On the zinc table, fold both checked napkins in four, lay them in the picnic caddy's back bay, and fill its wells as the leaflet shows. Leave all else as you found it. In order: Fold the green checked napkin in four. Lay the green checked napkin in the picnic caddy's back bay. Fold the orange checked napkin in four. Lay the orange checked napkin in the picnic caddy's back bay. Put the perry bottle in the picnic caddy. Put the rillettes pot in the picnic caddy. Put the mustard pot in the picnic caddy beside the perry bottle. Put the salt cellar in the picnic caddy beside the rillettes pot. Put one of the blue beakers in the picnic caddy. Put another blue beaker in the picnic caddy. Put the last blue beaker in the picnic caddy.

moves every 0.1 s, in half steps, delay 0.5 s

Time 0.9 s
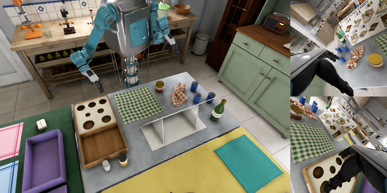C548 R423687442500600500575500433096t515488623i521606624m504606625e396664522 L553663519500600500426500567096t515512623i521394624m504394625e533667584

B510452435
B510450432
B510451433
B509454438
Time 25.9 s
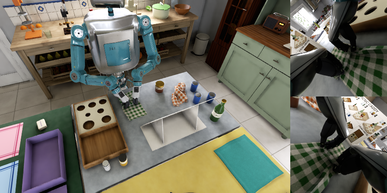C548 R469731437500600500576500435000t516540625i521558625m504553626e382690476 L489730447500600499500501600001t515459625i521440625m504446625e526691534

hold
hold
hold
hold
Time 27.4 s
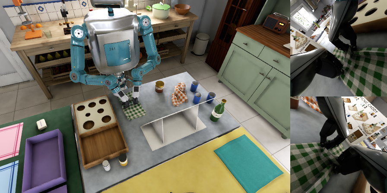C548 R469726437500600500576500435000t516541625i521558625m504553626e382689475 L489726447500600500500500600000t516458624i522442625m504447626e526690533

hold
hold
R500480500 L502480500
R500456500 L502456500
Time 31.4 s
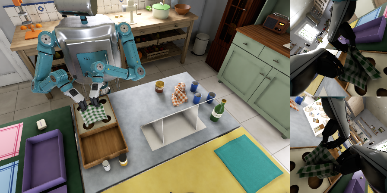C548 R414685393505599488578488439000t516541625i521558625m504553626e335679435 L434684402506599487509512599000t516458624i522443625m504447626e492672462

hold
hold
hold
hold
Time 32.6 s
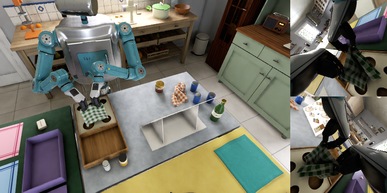C548 R414685394505599487578488439000t516541625i521558625m504553626e336679435 L434685402506599487509512599000t516458624i522443625m504447626e493672463

hold
hold
hold
hold
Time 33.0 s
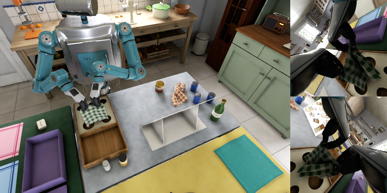C548 R414685394505599487578488439000t516541625i521558625m504553626e336679435 L434685402506599487509512599000t516458624i522443625m504447626e493672463

R501502496 L501502496
R508510481496500499500 L508510481496500499500
R519522461493500496500 L517522461493500496500
R528534441491500496500 L528534443491500496500
R533540428487500495500 L533542428489500495500
R537544422485498492500 L537546422487500495500
R539546423485498492500 L537548422485500494500
R536546424487500493500 L534548424485500494500
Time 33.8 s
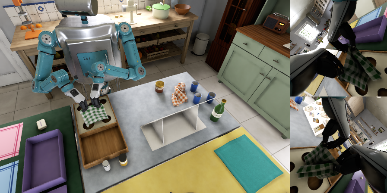C548 R415686392506599487578487439000t516541625i521558625m504553626e336679435 L435685401506599486509513599000t516458624i522443625m504447626e493672463

R533548428487500495500 L533548428487500495500e497494493
R532550432489500495500 L530548433488500497500
R532550435491500496500 L530550435490500498500
R529548439491500496500 L527552438492500498500
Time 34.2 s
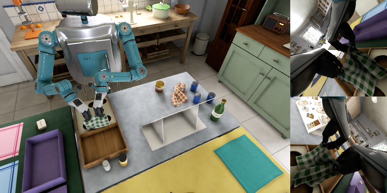C548 R423695376510597478578479441000t516541625i521558625m504553626e342680434 L443695384510597478509521597000t516458624i522443625m504447626e495672464

R526548442493500496500 L524550442492502498500
R522550448495500497500 L522550448
R521548454 L521548454496500499500
R520546459 L518546459
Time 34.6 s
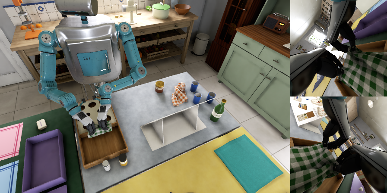C548 R429704362512595471578473443000t516541625i521557624m504553626e348679432 L449703371513595471510528596000t516458624i522443625m504447626e494671462

R518546465 L514546466498500500500
R511542478 L507544479
R504538491498500500500 L502538490e474492488
R500522498 L499522498e487494493
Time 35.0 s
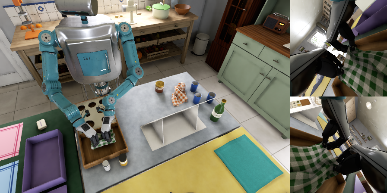C548 R435715348515593467577468445000t516541625i521557624m504553626e360675428 L455716357515593467511532594000t516458624i522443625m504447626e486669458

R500508500 Le497496497
hold
L502502500
hold
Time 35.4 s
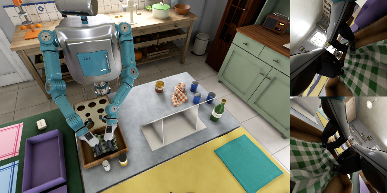C548 R438724343515593467577468445000t516541625i521557624m504553626e367670425 L458724351515593466511532594000t516458624i522443625m504447626e480668455

R500502500
hold
hold
hold
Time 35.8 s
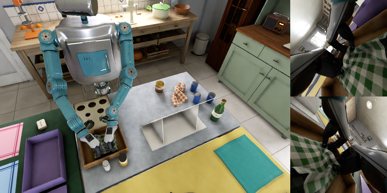C548 R438726342515593466577467445000t516541625i521557624m504553626e369670425 L457727351515593466511533594000t516458624i522443625m504447626e478667454

hold
Rt500510496i500496499m500497498 Lt500491496i499504498m501503498
Rt500499499i500503500m500505499 Lt500502499i499498500m500495499
Rt499488500i500508501m500511500 Lt499513500i499492500m500489499
Rt499485500i500510501m500512499 Lt499516501i500490501m500488500
R500500500m500510500 Lt499515501m500490501
Ri500503500m500505500 Lt500508500
Lt500506500i500499500m500498500
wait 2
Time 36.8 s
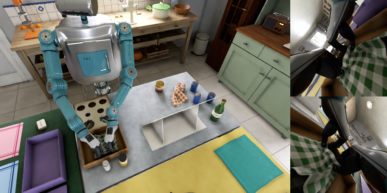C548 R438727342515593466577467445005t516539624i521560625m504558625e369670425 L458727351515593466511533594005t516461624i521440625m504442625e478667454

Lt500504501
Rt501498501 Lt500504501
hold
Lt501504501
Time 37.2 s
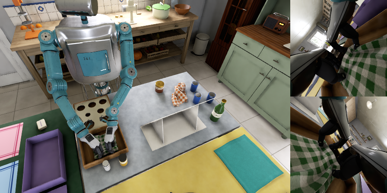C548 R438727342515593466577467445025t515527624i521567625m504567625e369670425 L458727351515593466511533594025t515472624i521432625m504432626e478667454

hold
Lt501504501
R498502500
Lt501505501
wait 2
R497480505t500494500i500503500m500503500 L499480506t501508501i500497500m500497500
R493456513 L495456513
R482432525t500497500 L495434530t500503500
R467424537 L494426550t500498499
R452426548t500501500 L496428569t499496499
R444434557t500501500 L496434579
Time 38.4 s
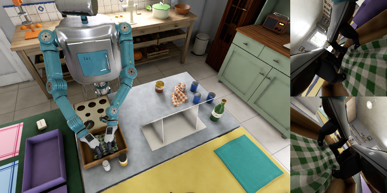C548 R438727342515593466577467445025t515527625i521567625m504567625e369670425 L457726351515593466511533594026t515474624i521432625m504432625e478667454

R441440558 L497440583e557506536
R444444557 L498444580e550500530
R455454545 L500456564
R468468532 L498468545
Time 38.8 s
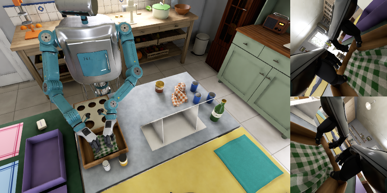C548 R433712348515593466577467445033t515522625i521570625m504570625e354676429 L456712359515593466511533594034t516479625i521430625m504430625e493669461

R482484516 L499482522
hold
R500500500
hold
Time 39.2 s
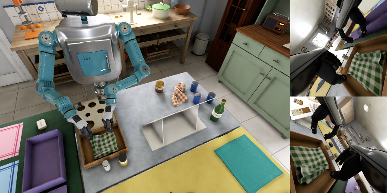C548 R422701359515593465577467445032t515523625i521570625m504570625e341679433 L456701374515593465511533594032t515477624i521430625m504429625e502670467

L500500500
hold
hold
hold
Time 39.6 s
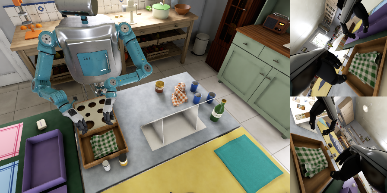C548 R417697364515593466577467445032t515523625i521570625m504570625e336679435 L455697380515593466511533594032t515477624i521430625m504429625e505671469

L498500500
hold
L500500500
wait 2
B500504504
B500516514
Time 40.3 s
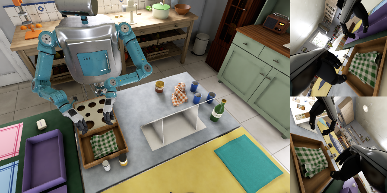C548 R417697363515593466577467445032t515523625i521570625m504570625e336679435 L455697380515593466511533594032t515477624i521430625m504429625e505671469

B499531527
B499544539
B498551545
B498552545
B499545539
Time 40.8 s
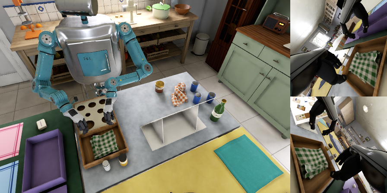C548 R420697364516593466577467446032t515523625i521570625m504570625e337679435 L457697381516593466510533594032t515477624i521430625m504429625e505671469

B499533529
B500517515
B501508508
B503514514
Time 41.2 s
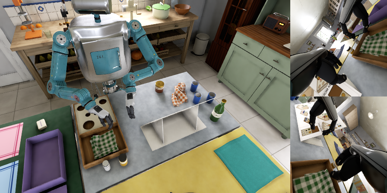C548 R462697375520593469584467457032t515523625i521570625m504570625e371679433 L497697396520593468497533594032t515477624i521430625m504429625e532670491

B506530528
B508544539
B509552545
B509553546
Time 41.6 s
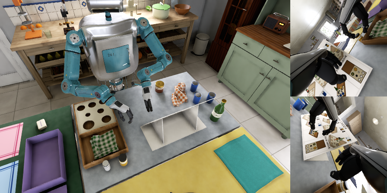C548 R479697381522593470587467462032t515523625i521570625m504570625e385679434 L513697405522593469491533594032t515477624i521430625m504429625e543671502

B508546541
B506535531
B503520518
hold
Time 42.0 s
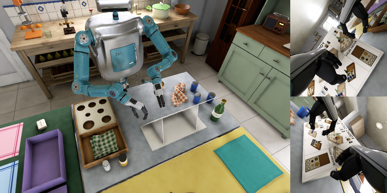C548 R511697392525593472590467472032t515523625i521570625m504570625e412679434 L542697419525593472481533593032t515477624i521430625m504429625e561671519

hold
hold
hold
hold
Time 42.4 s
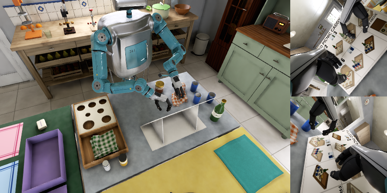C548 R539697404527593475593468480032t515523625i521570625m504570625e433679437 L567697435527593474472533590032t515477624i521430625m504429625e575671534

hold
hold
R512506517503498503500t500496500i500505500m500505500 L508506510504508501500t500505500i500495500m500495500
R528514539506496508500t500494500i500506500m500506500 L518512521507516504500t500506500i500494500m500494500
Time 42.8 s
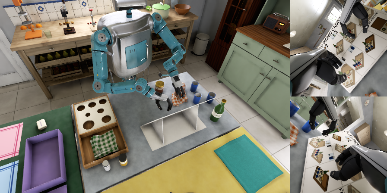C548 R538697404528593475592467480032t515523625i521570625m504570625e435679437 L566697435527593475472533590032t515477624i521430625m504429625e576671536

R542520559507494512500 L526518531511524507500
R551524573511492515500 L530520538515530508500
R557528581512490517500 L533522543517532508500
R559530584512490517500 L533524543517534508500
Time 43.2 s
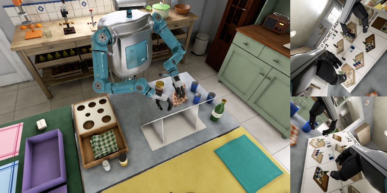C548 R539697406527593476593468481034t515522625i521571625m504571625e436679437 L567697436527593475474532591034t515478624i521428625m504428625e577670537

R559528584512490517500 L534524541516534510500
R557528583512490517500 L534524541516534510500
R555528581513490515500 L534524541516534510500
R552526576513492515500 L533524543517534508500
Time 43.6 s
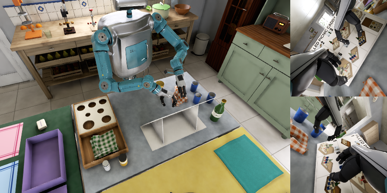C548 R548702418520597483596477483044t515517625i521576625m504576625e444680440 L572701442519596479489523597044t515482624i521424625m504424625e583667544

R543522563509492512500 L531524542517532508500
R532514547506494508500 L528522537515530508500
R518506527 L518520529513526507500
R510498511i501503500 L511514521511520505500
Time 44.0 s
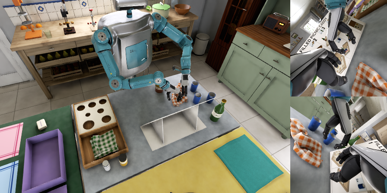C548 R561709438507600494599493490044t515517625i521576625m504576625e464678447 L579707453508599488515510598044t515483624i521424625m504424625e591657553

L503510513508512502500i501498500
Ri500503500 L499504504i501498500
Ri500502500
hold
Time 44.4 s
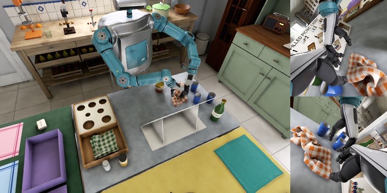C548 R567713449500600500600500493043t515517625i521574625m504576625e472676452 L586711461501600497535502594043t515483624i520425625m504424625e593653555

hold
R500516500t500503500i500499500m500499500e498496491
R500532498t500507499i500497500m500498499e495494486
R499542498t500502500i500499500m500499500
R499546498502500500500t500505499i500497500m500497500
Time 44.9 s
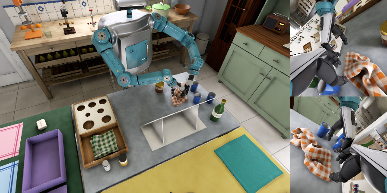C548 R568713449500600499600500493045t515517625i521577625m504576625e472676452 L587712463500600500540500592044t515483624i521423625m504424625e593654554

R500546498t500498500i500499500m500499500 Li500501500
R501544496
R501542496m500501500
R500536498e502500500
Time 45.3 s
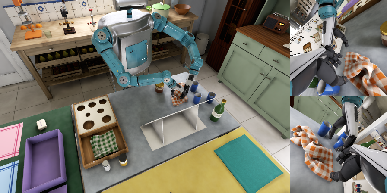C548 R568717448500600499600500493039t515521624i521575625m504575625e472675450 L586712462500600500540500592045t515483624i522423625m504424625e593653554

R500520500e501498496
Re499498496
hold
R500500500
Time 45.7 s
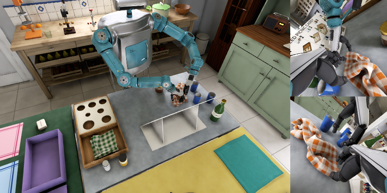C548 R568727448500600500600500493039t515520624i521574625m504574625e472677453 L587712462500600500540500592044t515483624i522423625m504424625e593653554

hold
R500502500
R500504500
R500506500
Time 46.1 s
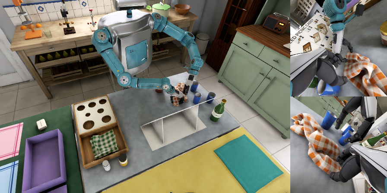C548 R568730448500600500600500493039t515519624i521574625m504574625e472676452 L587712462501600500540500592044t515483624i522423625m504424625e593653554

R500508500
R500506500
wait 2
Rt500505500i500495500m500496500
R498506500
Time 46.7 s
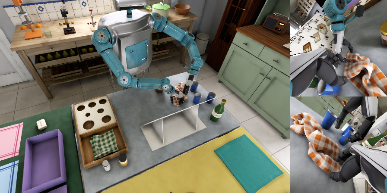C548 R568731448500600500600500493039t515519624i521574625m504574625e472676452 L587712462500600500540500592044t515483624i522423625m504424625e593653554

Rm500496500
R498508500t500505500i500495500m500496500
R500508500m500496500
Rt500505500i500495500m500496500
Rt500506500i500495500m500496500
Rt500506500i500495500m500496500
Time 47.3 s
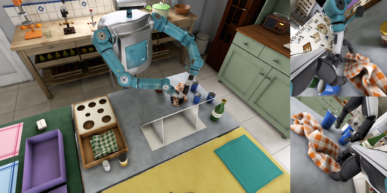C548 R568731448500600500600500493034t515521624i521570625m504571625e472676452 L586712463501600500540500592044t515483624i522423625m504424625e593654554

Rt500507499i500495500m500496500
R500506500t500508499i500495500m500496500
Ri500495500m500496500
Rt500506500i500495500m500496500
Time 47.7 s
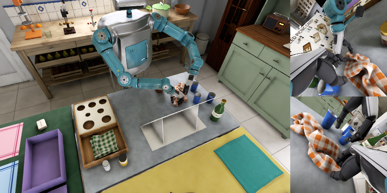C548 R568731448500600500600500493028t515522625i521565625m504566625e472676452 L586712463501600500540500592044t515483624i522423625m504424625e593654554

R498508500t500504500i500495500m500496500
Rt500504500i500495500m500496500
Rt500505500i500495500m500496500
R498508500t500506500i500495499m500496500
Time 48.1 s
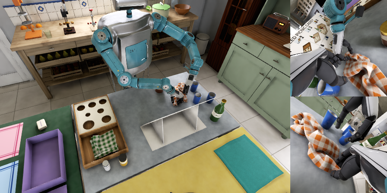C548 R568731448500600500600500493016t515528624i521558625m504561625e472676452 L587712463500600500540500592044t515483624i522423625m504424625e593654554

Rt500507499i500495498m500495500
Rt500508499i500496499m500495500
Rt500509499m500495500
Rm500495500
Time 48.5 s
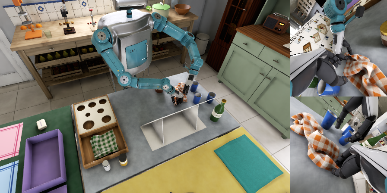C548 R568731448500600500600500493008t515531625i521553626m504556625e472676452 L586712463501600500540500592044t515483624i522423625m504424625e593653554

R498508500t500506498i500499499m500499499
Rt501512497i499494498m500497498
R498508500t501517495i499491497m501495498
Rt502520494i499490496m501494498
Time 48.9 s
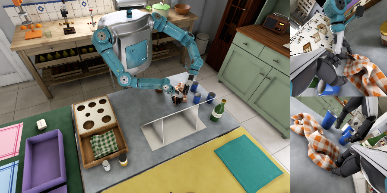C548 R568731448500600500600500493002t515534625i521549625m504551626e472676452 L586712463501600500540500592044t515483624i522423625m504424625e593653554

hold
Rm500494497
hold
hold
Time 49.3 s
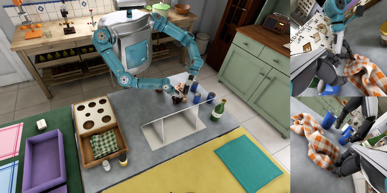C548 R568731448500600500600500493000t515534626i521548625m504549626e472676452 L586712463501600500540500592044t515483624i522423625m504424625e593654554

hold
R498488500
R497468497
R497446495
R493436494
R487430493
R484432488
R486442489
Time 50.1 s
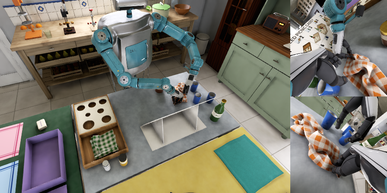C548 R568729448500600500600500493000t515535626i522548625m504548625e472676451 L587712462500600500540500592044t515483624i522423625m504424625e593654554

R490458491
R495478497
R499492498
hold
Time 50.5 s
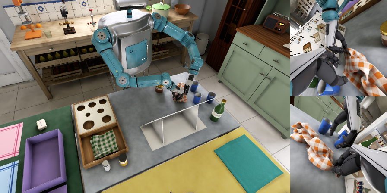C548 R566715446500600500600500493000t515535626i522548625m504548625e469674447 L587712462500600500540500592044t515483624i522423625m504424625e593653554

hold
hold
hold
hold
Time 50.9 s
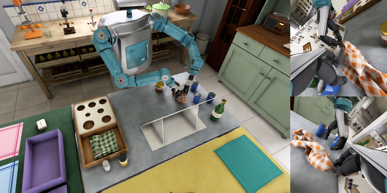C548 R564708445500600500600500493000t515535626i522548625m504548625e469673445 L587712462500600500540500592044t515483624i522423625m504424625e593653554

L503506497500494500500t500501500i500499500m500499500
L508514492500484500500e501498496
L511522486500476500500
L514524483500470500500
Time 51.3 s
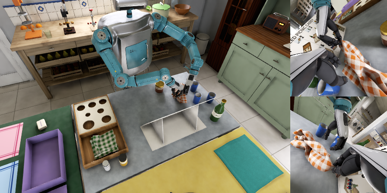C548 R564708445500600500600500493000t515535626i522548625m504548625e469673445 L587712462500600500540500592044t515483624i522423625m504424625e593653554

L513528480502466500500
L510532482502466500500
L499542487500474498500
L485550492500482498500
